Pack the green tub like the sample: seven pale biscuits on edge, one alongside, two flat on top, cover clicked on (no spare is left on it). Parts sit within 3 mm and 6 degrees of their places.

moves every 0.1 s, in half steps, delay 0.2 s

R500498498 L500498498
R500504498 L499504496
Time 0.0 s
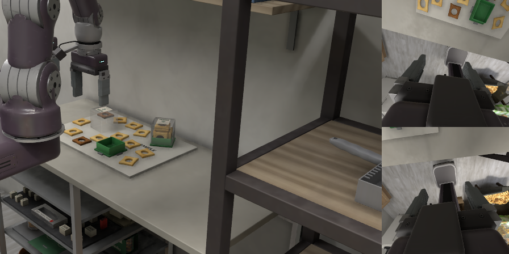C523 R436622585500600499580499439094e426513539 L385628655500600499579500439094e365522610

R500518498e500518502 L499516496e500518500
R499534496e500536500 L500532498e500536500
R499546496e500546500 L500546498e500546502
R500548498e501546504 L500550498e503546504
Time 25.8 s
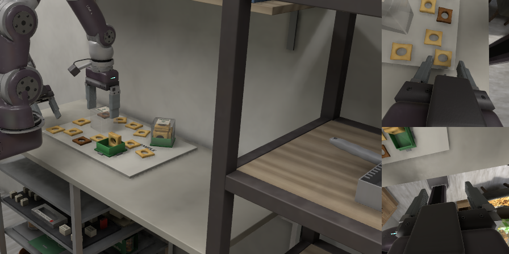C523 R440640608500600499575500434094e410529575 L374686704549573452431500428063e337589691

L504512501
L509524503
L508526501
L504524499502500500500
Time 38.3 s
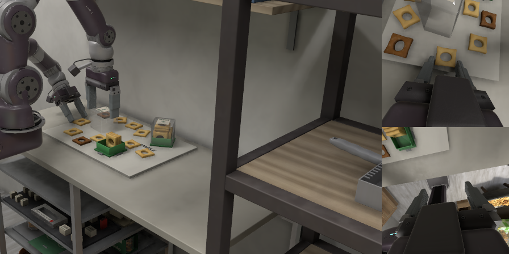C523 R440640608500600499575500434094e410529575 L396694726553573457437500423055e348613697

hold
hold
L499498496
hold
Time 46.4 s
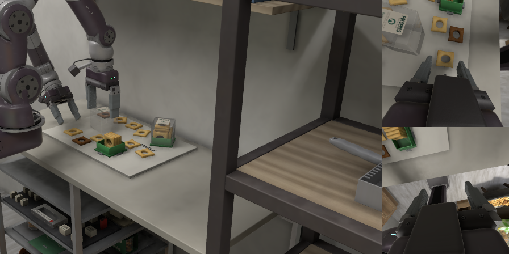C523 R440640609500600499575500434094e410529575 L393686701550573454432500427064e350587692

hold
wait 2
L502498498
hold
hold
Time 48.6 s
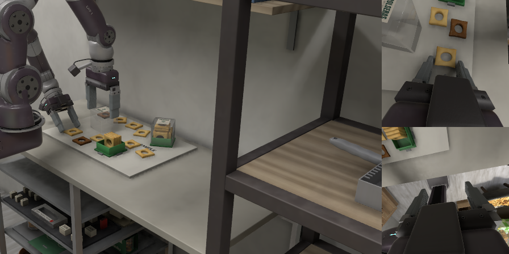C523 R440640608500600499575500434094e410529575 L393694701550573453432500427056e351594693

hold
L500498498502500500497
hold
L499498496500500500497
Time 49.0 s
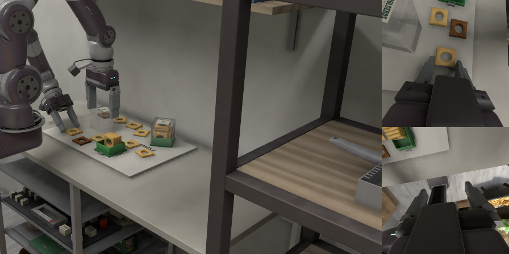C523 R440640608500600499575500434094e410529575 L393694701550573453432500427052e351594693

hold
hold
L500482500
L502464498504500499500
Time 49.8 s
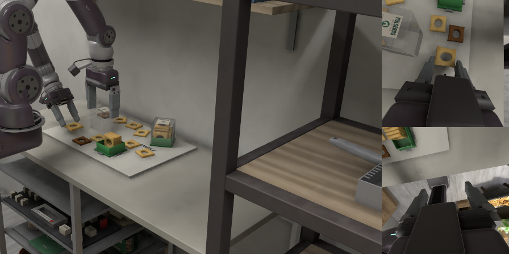C523 R440640609500600499575499434094e410529575 L395686699547578458430505429052e352585690

L548470427570544508500
L543476434569550510500
L540480440568552515500
L541482442566554515500
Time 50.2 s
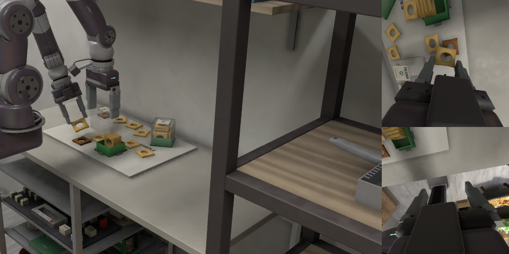C523 R440640608500600499575500434094e410529575 L404678684534593488412527460052e363564671

L541484442564556515500
L543484442563556513500
L549484441564556507500
L551484440563554499500e528522414
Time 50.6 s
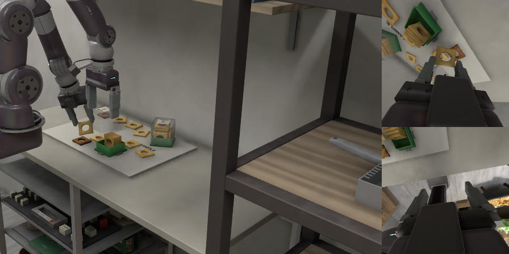C523 R440640608500600499575500434094e410529575 L413675672526594523404523514052e371558648

L547486443556548494500
L540492450548540494500
L530494462535530494500
L520496474523520494500
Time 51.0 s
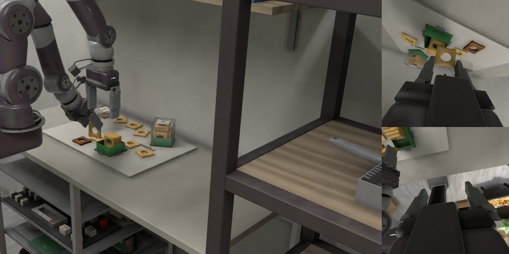C523 R440640608500600499575500434094e410529575 L424672660540577549417507556052e377561630

L510496488511510496500
L502498498
hold
hold
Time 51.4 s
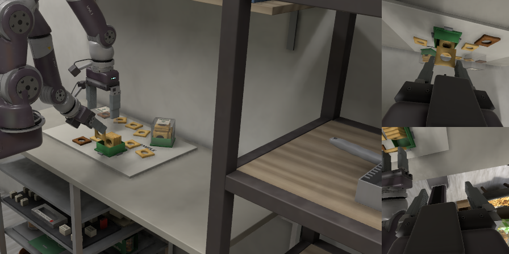C523 R440640608500600499575500434094e410529575 L428672655549568555425500566052e380566623

hold
hold
L496498499
L494498501
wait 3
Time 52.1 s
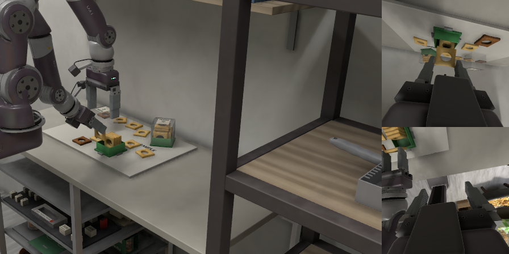C523 R440640608500600499575500434094e410529575 L427672655549568555425500566052e380566623

L510508510
L522518523500500498500
L523526526
L518530521500500498500
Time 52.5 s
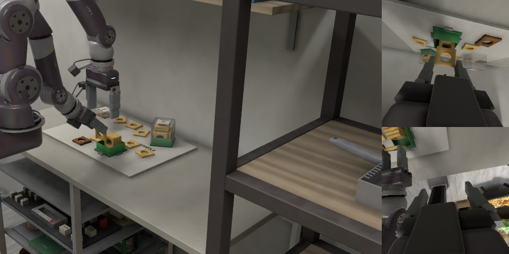C523 R440640608500600499575500434094e410529575 L429673657549568555425500566052e380567623

L510530512
L503530504
L498524502
L496518503
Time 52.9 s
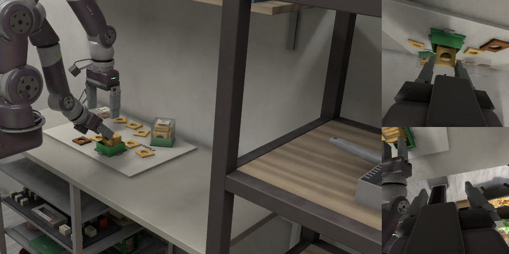C523 R440640608500600499575500434094e410529575 L433680661549568555425501566052e384574627

L496514503
L498510502
hold
hold
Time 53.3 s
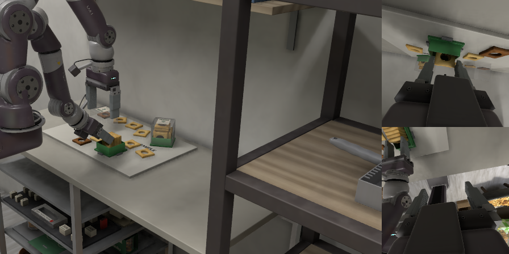C523 R440640608500600499575500434094e410529575 L433684662549568554425501566052e385578628

hold
L496498499500500500511
hold
hold
hold
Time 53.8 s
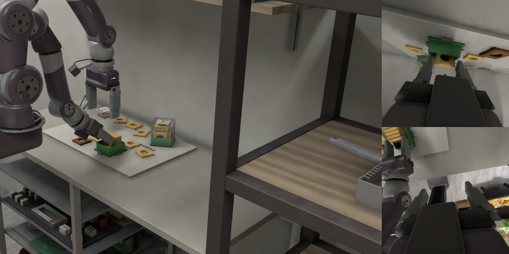C523 R440640608500600499575500434094e410529575 L433685662549568554425501566063e386579628

L495490497
L488476490500502500500
L483464487494494499500
L481458493481478497500
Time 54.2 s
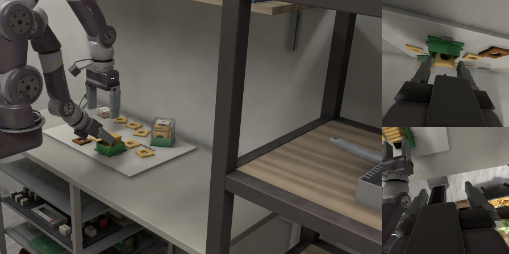C523 R440640608500600499575500434094e410529575 L432683661549568554425501566063e385578628

L480462503471458497500
L480468512461440497500
L482476515453432496500
L486482513448430495500
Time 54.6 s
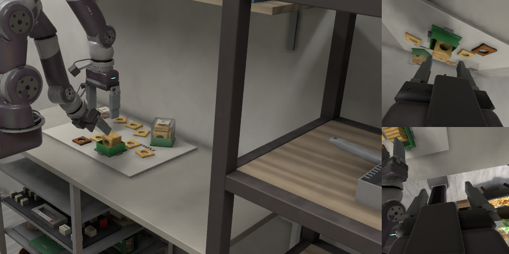C523 R440640608500600499575500434094e410529575 L428675661539575553413512548063e382568627

L488486510448432491500
L490490510449432485500
L492494510450432478500
L493494509453432474500
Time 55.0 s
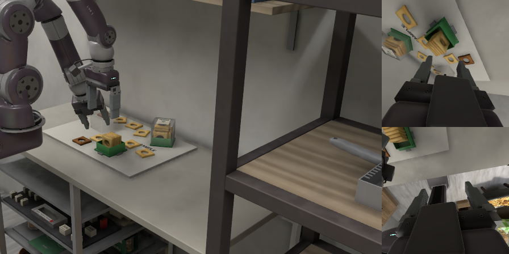C523 R440640608500600499575500434094e410529575 L426672663520591536403525492063e382558634

L494494513456432469500
L495498515460430466500
L495498515464430466500
L495500515464430466500
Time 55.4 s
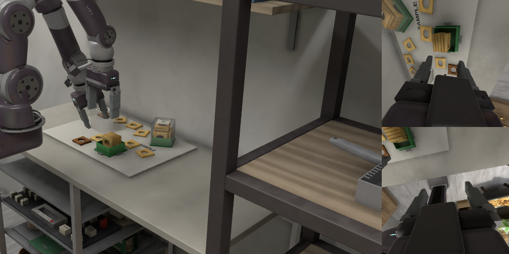C523 R440640608500600499575500434094e410529575 L425671666527595515428530437063e381554644

L495500517466430465500
L495504519470428467500
L496506523476426466500
L495508529482426465500
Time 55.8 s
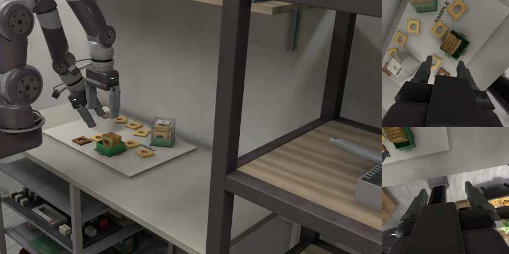C523 R440640608500600499575500434094e410529575 L424671670545589510480521404063e376555651

L491516532490426463500
L490526536498422464500
L488534537505428469500
L485540533511438472500
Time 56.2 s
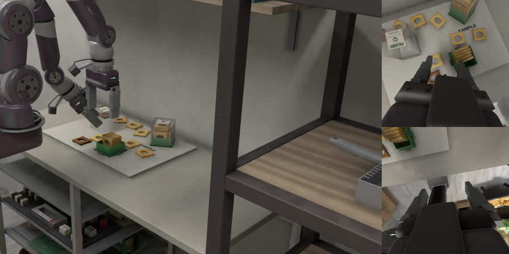C523 R440640608500600499575500434094e410529575 L423675676557577529539506408063e376561652

L486542525510454478500
L490538512508474486500
L496528503503488493500
hold
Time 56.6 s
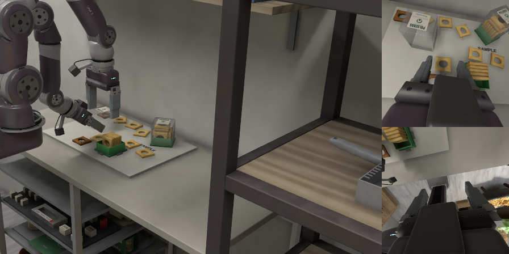C523 R440640608500600499575500434094e410529575 L421683684552564556573500432063e384576648

L500502498
hold
hold
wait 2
L500498498
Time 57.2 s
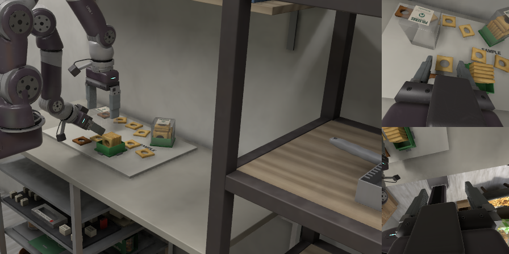C523 R440640608500600499575500434094e410529575 L421686684551563558575500434063e386581648

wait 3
L497514494
L494526491
L494530491
L497526494502498500500
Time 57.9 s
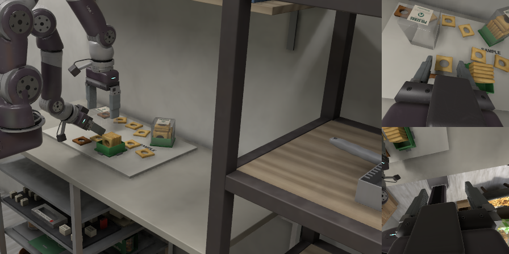C523 R440640608500600499575500434094e410529575 L421687683551563558575500434063e386582647

L498518498
L498510498500500500500
L498506498
hold
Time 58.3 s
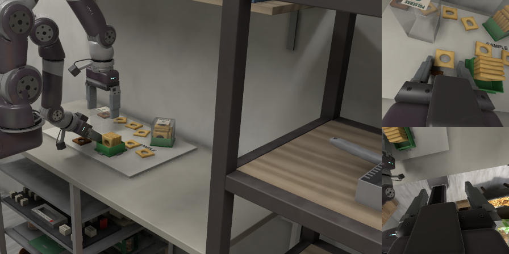C523 R440640608500600499575500434094e410529575 L420693682551563559576500435063e388588647

hold
L498500498500500500497
hold
L498500498498500500497
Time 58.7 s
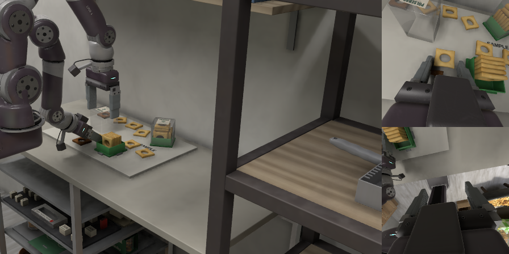C523 R440640608500600499575500434094e410529575 L420694682551563559575500434061e388588647

hold
L496500501500500500497
hold
L498500498500500500497
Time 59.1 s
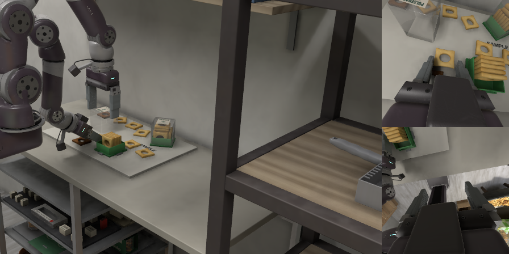C523 R440640608500600499575500434094e410529575 L420694682551563559575500434054e388588647

hold
L498500498500500500497
hold
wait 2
L498484500
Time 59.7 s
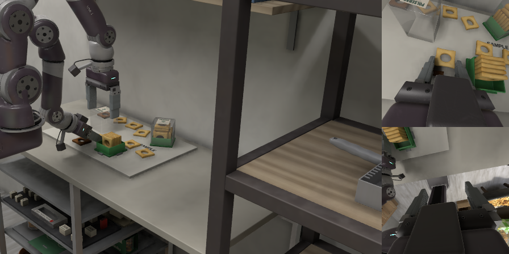C523 R440640608500600499575500434094e410529575 L420694682551562559575500434052e388589647

L500464498500502500500
L503440491496512503500
L505426481493528509500
L509418470491550516500
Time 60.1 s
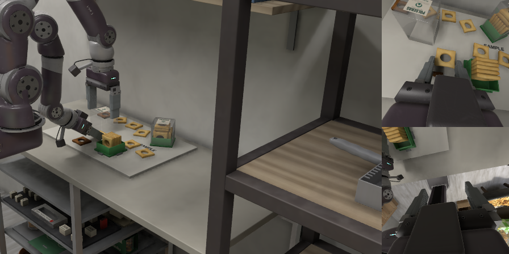C523 R440640608500600499575500434094e410529575 L421689682552563558574500433052e387585646

L511420459487568520500
L509436456492576526500
L505454459503580530500
L502468463514580532500
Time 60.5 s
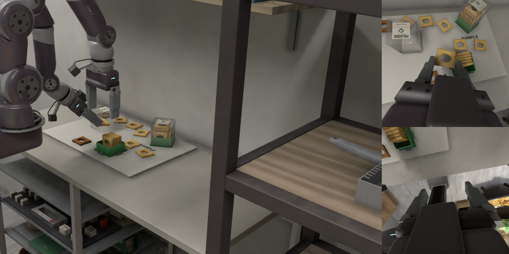C523 R440640608500600499575500434094e410529575 L423672675561573530543502410052e377564650

L498478468522578533500
L499482472528576534500
L500486476534574533500
L499492480540572530500
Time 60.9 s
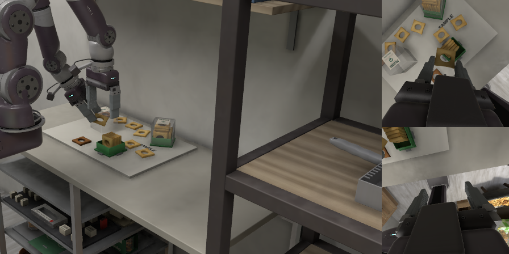C523 R440640608500600499575500434094e410529575 L424666667552585506484516403052e372553651

L499496480544570529500
L499496482543568527500
L499498484545568527500
L501504484545568525500
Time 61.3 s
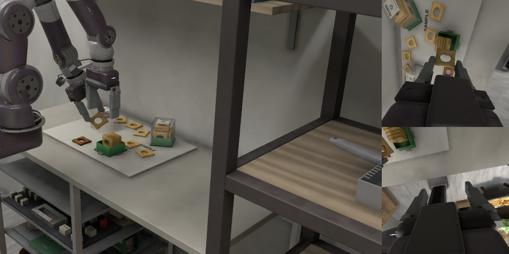C523 R440640608500600499575500434094e410529575 L424665663535593510433532434052e374549645

L501506484545568525500
L502508486547566522500
L504510487548566518500
L506514487549568514500
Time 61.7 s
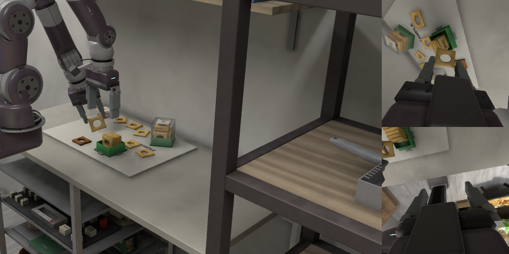C523 R440640608500600499575500434094e410529575 L424666660526593526405530488052e377550637

L507516484547566512500e504532467
L507518484541560511500e514528473
Re500500498 L505518485534552508500e509528480
L504514489525538506500
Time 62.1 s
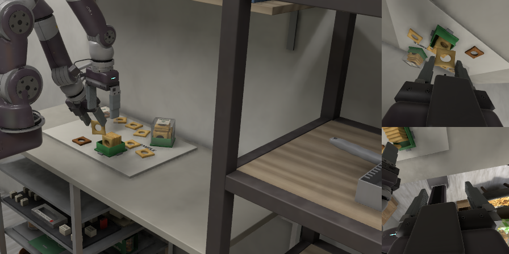C523 R440640608500600499575500434094e410529575 L426669657534584543411513544052e378557629

L501510492517524505500
L499504496509512503500
hold
L498498500
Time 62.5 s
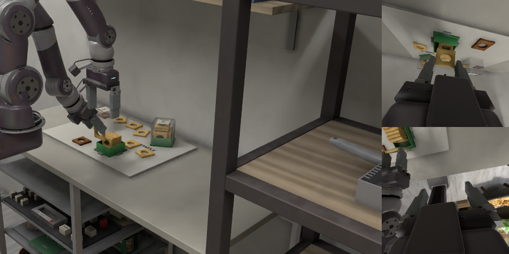C523 R440640608500600499575500434094e410529575 L427672655541578547425500566052e380562625

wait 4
L496498501
hold
hold
hold
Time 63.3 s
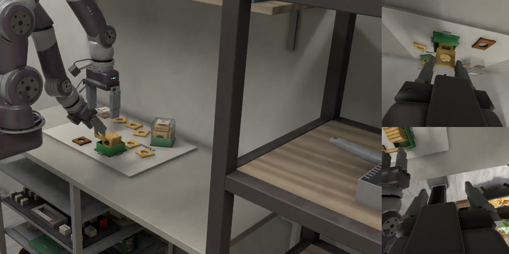C523 R440640608500600499575500434094e410529575 L427672655542578547425500566052e380562625

L508510509498500498500
L517522517
L517528517496498499500
L512530512
L503530506
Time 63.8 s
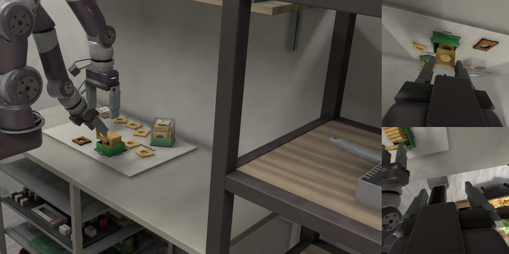C523 R440640608500600499575500434094e410529575 L429675657542578546425501566052e381564627

L498528502
L498522502
L498518502
L498512502
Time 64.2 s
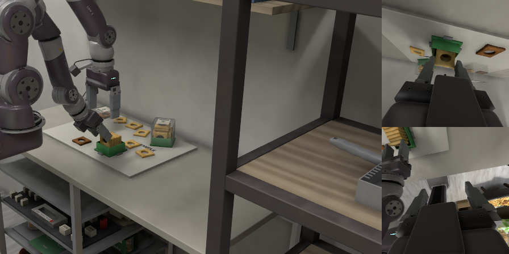C523 R440640608500600499575500434094e410529575 L431682659542579545425502566052e384571629

L496508503
L498502500
hold
hold
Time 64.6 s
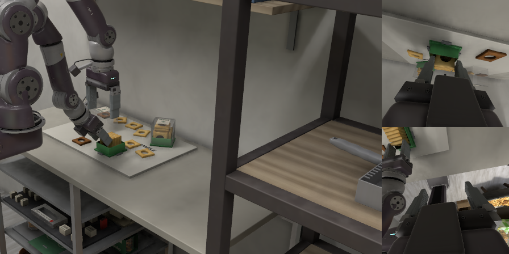C523 R440640608500600499575500434094e410529575 L431685660542579545425502566052e385574630

hold
L498500500500500500508
hold
hold
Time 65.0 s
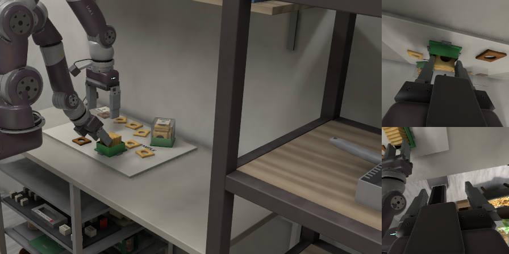C523 R440640608500600499575500434094e410529575 L431685659542578546425502566053e385574630

hold
R503498493 L495488495
R515498483 L488474488500502498500
R531498470 L489464486493494497500
R543498458500500498500 L498462486484476493500
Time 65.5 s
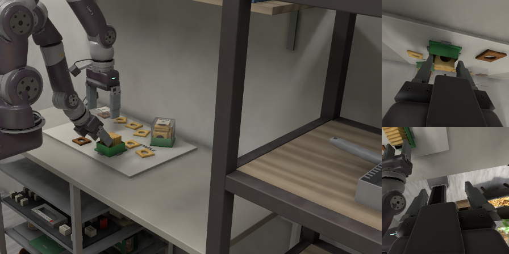C523 R441640608500600499575500434094e410529575 L431685659542579546425502566060e385573629

R543498458 L510466490476458488500
R535498468 L519474495465442488500
R523498480 L524482496459432487500
L526488496455430488500
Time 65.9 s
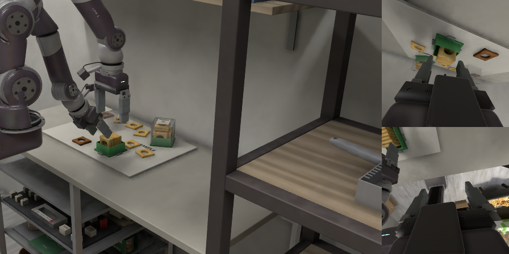C523 R449640600499600499575500434094e413529573 L431677657539581544415513552060e382566628

L526492496453430484500
L526496496454432480500
L527496493455432475500
L528498495455432473500
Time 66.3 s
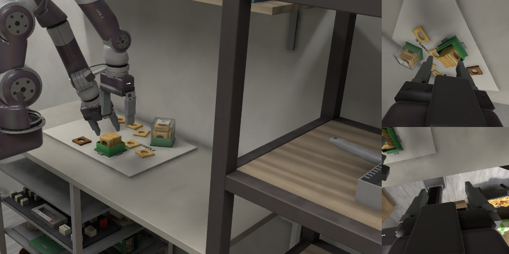C523 R452640598500600499575500434094e414530572 L437675656527590533405530496060e387562631

R498498498 L532500495456432471500
L534502496458432471500
L534502496458432471500
L534502498458432471500
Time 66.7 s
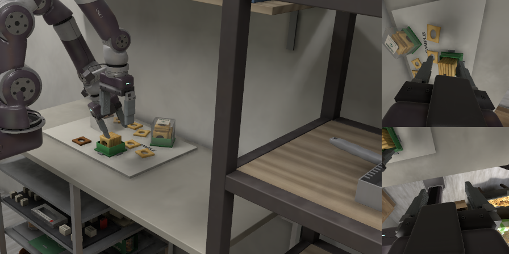C523 R452640598500600499575499434094e414530572 L444674654533593517428536440060e389562636

L534504498460432470500
L535508500462432470500
L533508500469438471500
L527510501479446475500
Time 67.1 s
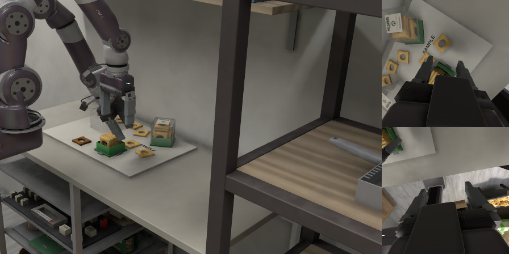C523 R452640598500600499575499434094e414530572 L452676654546589509477522405060e389566639

L523512504490452479500
L521516504495454485500
L517520505498456490500
L515522504499460492500
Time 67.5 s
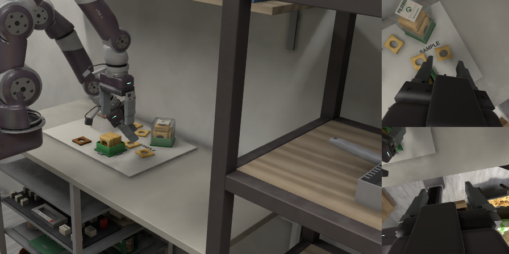C523 R452640598500600499575499434094e414530572 L459678655556581517521506402060e389573636

L511524502499466492500
L506528501499476492500
L502524500499488496500
L500510500500496498500
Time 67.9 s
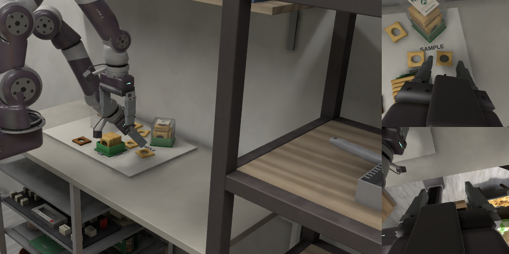C523 R452640598500600499575499434094e414530572 L463683656554578533550502413060e396579631

hold
hold
hold
L496512499
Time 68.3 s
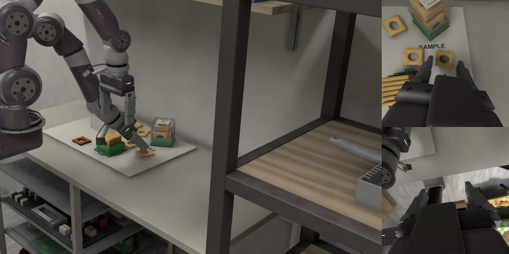C523 R452640598500600499575499434094e414529572 L464687656554577536555500417060e397583631

L496526499
L496528499
L498522498
L498518498
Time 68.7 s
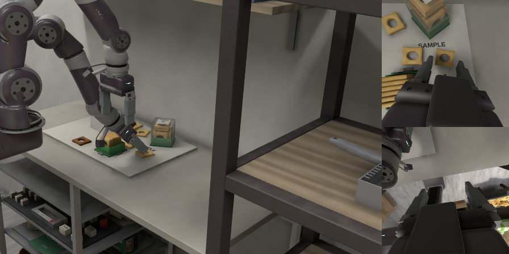C523 R452640598500600499575499434094e414530572 L463690656553577535555500416060e397586631

L498512500
L496506501
hold
hold
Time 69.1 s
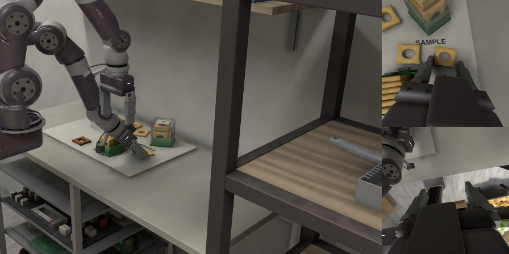C523 R452640598500600499575499434094e414529572 L464694656554577535555500416060e398590631

hold
L496500501500500500497
hold
L498500500500500500497
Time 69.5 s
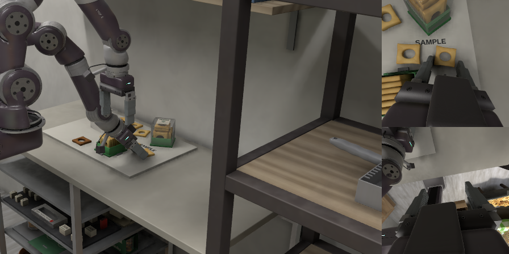C523 R452640598500600499575499434094e414530572 L464694656554577535555500416058e398590631

hold
L498500500500500500497
hold
L498500500500500500497
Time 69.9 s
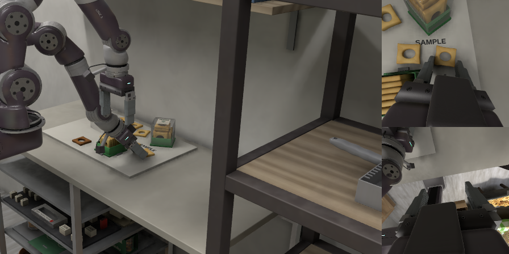C523 R452640598500600499575499434094e414530572 L463694656554576535555500416052e398590631

hold
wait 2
L498482500
L496464501500502500500
L489442498503514504500
